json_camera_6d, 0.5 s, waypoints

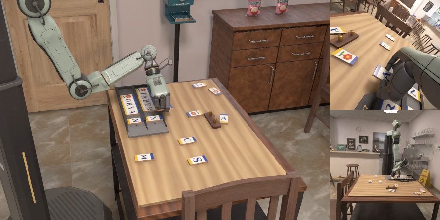R -4 -5 1699, 8 84 53, 27 50 -82, 18, tips 23 30 129, 23 81 131, 8 54 76, -14 51 68. Base. Camera 944, 1 -85 -52
{"arm": {"position": [-0.004, -0.005, 1.699], "rotation": [0.959, -0.211, 0.188, 0.271, 0.496, -0.825], "gripper": 0.018, "thumb": [0.023, 0.030, 0.129], "index": [0.023, 0.081, 0.131], "middle": [0.008, 0.054, 0.076], "ring": [-0.014, 0.051, 0.068]}, "base": [0.000, 0.000, 0.000]}

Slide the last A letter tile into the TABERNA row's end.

{"arm": {"position": [-0.031, 0.065, 1.608], "rotation": [0.966, -0.198, 0.167, 0.246, 0.496, -0.833], "gripper": 0.004, "thumb": [0.022, 0.034, 0.127], "index": [0.024, 0.073, 0.128], "middle": [0.008, 0.053, 0.077], "ring": [-0.014, 0.051, 0.069]}, "base": [0.000, 0.000, -0.002]}
